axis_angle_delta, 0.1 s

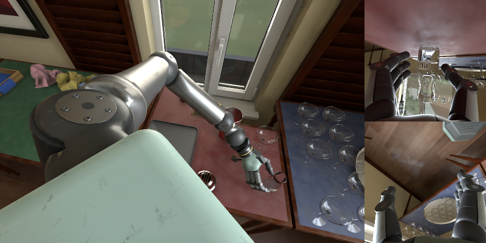R 424 -542 1082, 0 0 -100, 0 100 0, 126, tips 0 -75 145, 23 74 147, 0 74 147, -23 74 147. L 501 23 794, 15 -77 -62, 98 20 -1, 67, tips 0 44 145, 23 -40 147, 0 -40 147, -23 -40 147. Base. Head 52 53. Camera 100 57 1485, 37 47 -80, 79 -62 0

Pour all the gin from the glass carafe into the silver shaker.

right position: 0.0 0.0 0.0; rotation: -0.48 -0.88 0.00 0.1
left position: 0.3 -1.4 -1.1; rotation: 0.15 -0.55 0.82 0.2; gripper: 6.2; thumb: 0.0 -0.5 0.0; index: 0.0 0.3 0.0; middle: 0.0 0.3 0.0; ring: 0.0 0.3 0.0
base: 0.0 0.0 0.0
